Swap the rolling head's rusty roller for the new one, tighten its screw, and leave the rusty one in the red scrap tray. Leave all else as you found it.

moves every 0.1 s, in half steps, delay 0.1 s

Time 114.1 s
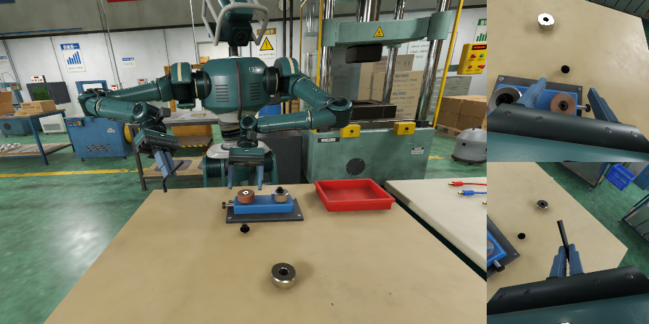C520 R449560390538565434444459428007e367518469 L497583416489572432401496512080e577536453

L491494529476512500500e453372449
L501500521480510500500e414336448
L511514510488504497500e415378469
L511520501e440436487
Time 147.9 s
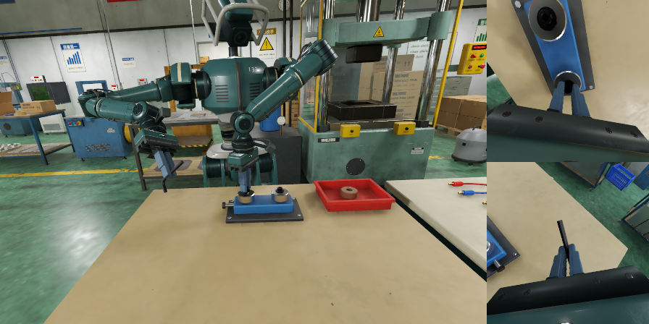C520 R449560390538565434444459428007e367519469 L497589424500600499441499419015e557493444

L502502501500614500500
L502502501500614500500
L502502501500614500500
L502502501500614500500e507512499
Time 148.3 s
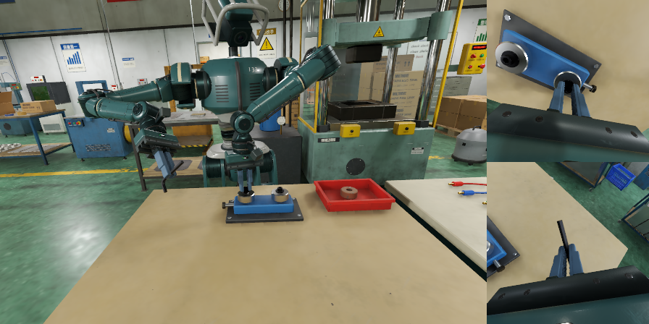C520 R449560390538565434444460428007e367519469 L497589423500600500401500489015e560497444

L502502501500614500500
L502502501502616501500
L502502501502616501500
L502500501500614500500e504508500
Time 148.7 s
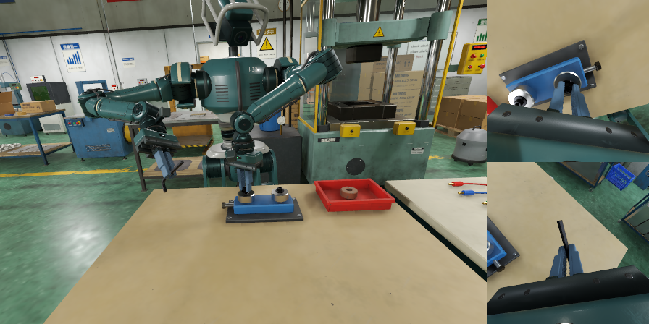C520 R449560390538565434444459428007e367519469 L497589424500600500425500566015e561500444

L502500501500614500500
L502500501500614500500
L502500501500612500500
L502500501500614500500e500502500
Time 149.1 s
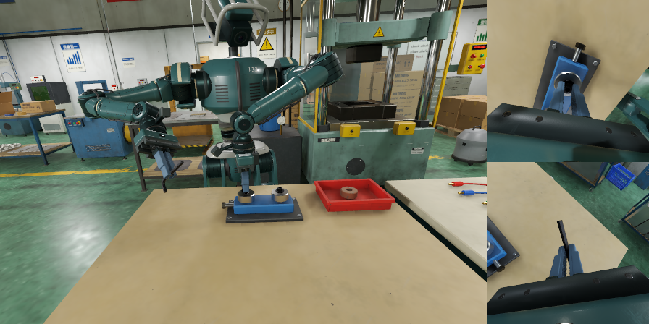C520 R449560390538565434444460428007e367519469 L497589424500600500499500600015e562502444

L502500501500614500500
L502500501500614500500
L502500501500612500500
L502500501500612500500
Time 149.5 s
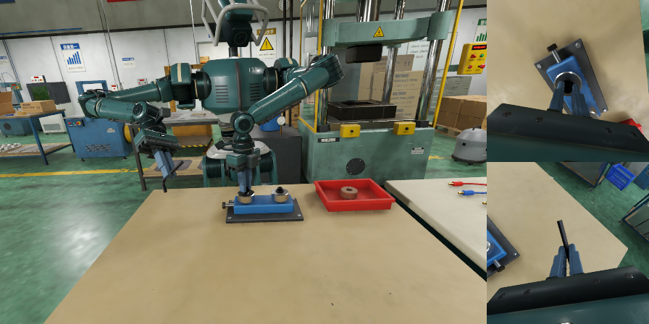C520 R449560390538565434444460428007e367519469 L497589424500600500574500568015e563503444

L502500501500614500500
L502500501500614500500
L502500501500614500500e498502499
L502500501500612500500
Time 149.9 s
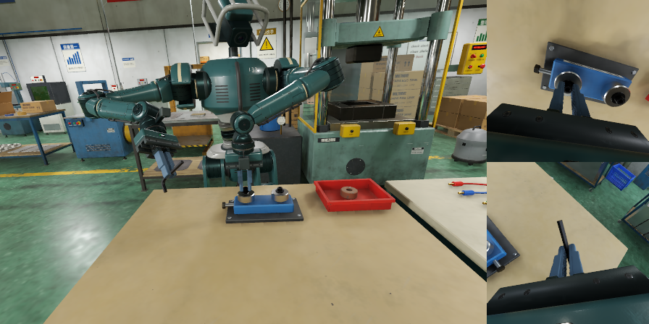C520 R449560390538565434444459428007e367519469 L497589424500600500600500491015e564505444

L502500501500612500500
L502500501500606500500
L502500501501568498500
hold
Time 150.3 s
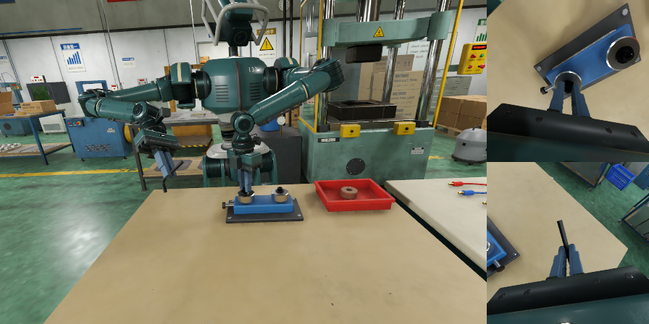C520 R449560390538565434444459428007e367519469 L497589424500600499562500422015e564506444

L502500501500504500500
hold
hold
L502500501501498498510
